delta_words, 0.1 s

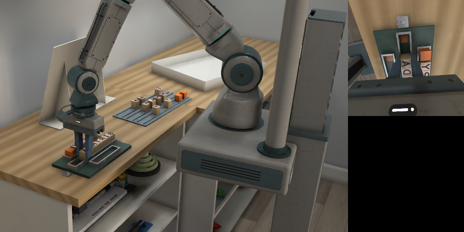R -226 669 1229, -1 100 0, -89 -1 45, 21. Base. Camera 1505, 2 40 92, 100 -5 0

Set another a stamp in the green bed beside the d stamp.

R right 0 tipaway 0 close 8 B500500500
